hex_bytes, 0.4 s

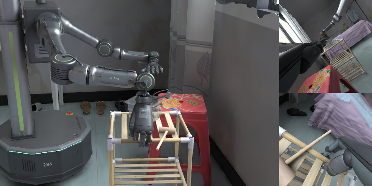R 23 658 1190, -10 96 26, -1 26 -97, 0, tips 18 48 146, 32 58 148, 7 56 146, -12 51 67, -26 50 61. L 75 665 1962, -2 79 -62, 2 62 79, 35, tips 66 -123 88, 32 -171 115, 6 -182 121, -21 -173 116, -48 -146 101. Camera 1205, 0 35 94, 100 -1 0

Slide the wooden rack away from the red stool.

801A287857FA7EC7A7FFF7FE80E7F68017F27FD7FF7EF806800800800800800800800800800800800800B00800800800800800800800800800800800800800800800
